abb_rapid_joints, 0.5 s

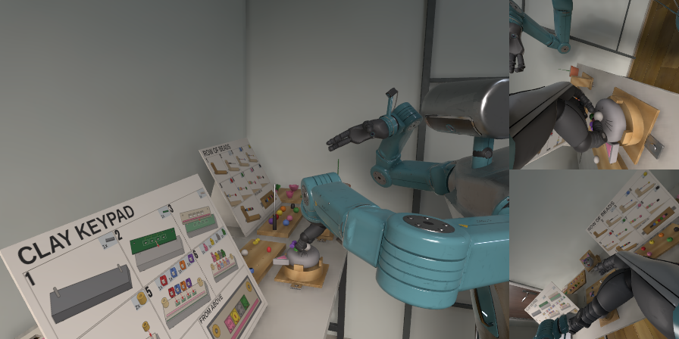R joints 96 52 -16 144 79 -86 149, 478 -127 313, 30 95 -12, 86 -32 -39, 96, tips 15 -12 123, 21 106 124, 4 106 125. L joints 121 50 -91 115 106 -43 -56, 567 75 73, 49 -21 -85, 29 95 -7, 10, tips 17 -29 106, 18 -65 108, 6 -43 72. Torso joints 63. Camera 451 915 408, 27 -95 -18, -96 -27 0
T_ROB_R: MoveAbsJ [95.8,52.3,-16.3,144.0,78.5,-85.9,149.3], vmax, fine, tool0;
T_ROB_R: g_MoveTo 96.0;
T_ROB_R: Set_thumb [15.0,-12.0,123.1];
T_ROB_R: Set_index [21.2,105.6,124.3];
T_ROB_R: Set_middle [4.0,106.3,125.3];
T_ROB_L: MoveAbsJ [120.8,50.0,-90.6,115.4,106.2,-43.0,-55.6], vmax, fine, tool0;
T_ROB_L: g_MoveTo 9.9;
T_ROB_L: Set_thumb [17.4,-29.2,106.2];
T_ROB_L: Set_index [17.9,-64.8,108.0];
T_ROB_L: Set_middle [6.4,-43.4,72.3];
Set_torso [62.7];

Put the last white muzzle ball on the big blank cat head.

T_ROB_L: MoveAbsJ [122.6,48.0,-89.2,112.4,106.8,-44.9,-53.4], vmax, fine, tool0;
T_ROB_L: g_MoveTo 9.6;
T_ROB_L: Set_thumb [17.2,-29.0,106.2];
T_ROB_L: Set_index [18.1,-64.0,108.0];
T_ROB_L: Set_middle [6.4,-43.5,73.6];
